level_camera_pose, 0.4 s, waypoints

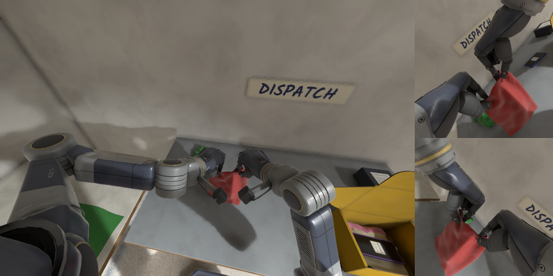R 112 422 302, -13 94 31, -29 -33 90, 0, tips 15 38 125, 16 53 126, 6 45 62, -10 43 56, -22 42 51. L 39 436 314, 20 94 27, -56 33 -76, 0, tips 17 -33 124, 17 -50 125, 7 -45 63, -10 -42 56, -22 -42 51. Base. Head 10 42. Camera 685, 0 67 74, 100 0 0
R528606326487594531471467590000t500500500i500500500m500500500r500500500l500500500 L510609328520594527444533424000t500500500i500500500m500500500r500500500l500500500 B500500500 E500500

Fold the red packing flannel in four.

R531612338485596525472472592000t501514495i502486495r499500499l501499501 L513618341519596521444529422000t500489497i502510496m500501501
